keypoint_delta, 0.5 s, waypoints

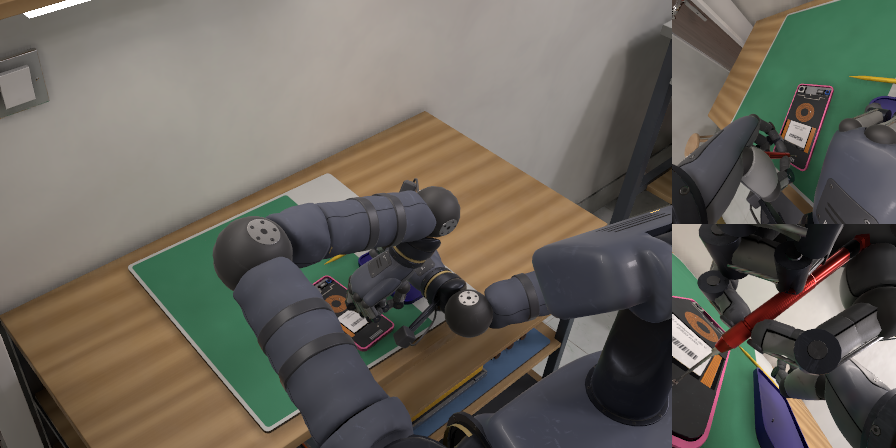R 108 960 1011, -26 64 73, -52 -73 45, 0, tips 35 65 102, 21 42 64, 5 40 64, -10 38 59, -22 38 55. L 93 950 863, 19 98 -3, 97 -19 15, 0, tips 18 -36 107, 19 -57 108, 6 -45 63, -10 -43 56, -22 -42 51. Base. Camera 1796, 2 66 75, 100 -2 0

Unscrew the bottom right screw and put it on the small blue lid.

R500500501t500500500i500500501m500500500r500500500l500500500 L500502501500500499500500498t500492496i501505497m500500500r500501499l500500500
